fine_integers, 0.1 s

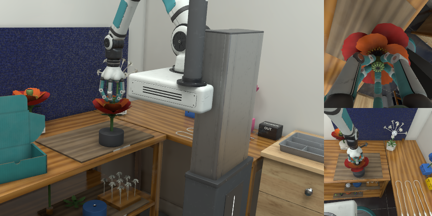R 509 -92 224, 0 0 -100, -91 42 0, 29, tips 0 -23 148, 22 -6 148, 13 18 148, -13 18 147, -21 -7 148. Camera -601 1117 641, 55 -79 -26, -81 -58 6
50920,-9164,22432,-16980,26420,-17,2872,0,-2288,14766,2173,-637,14801,1264,1782,14800,-1322,1801,14743,-2117,-706,14784

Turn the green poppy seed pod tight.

50895,-9174,22301,-16896,26468,-10,1222,0,-1388,14366,973,-337,14201,764,1082,14200,-622,801,14143,-1117,-306,14184
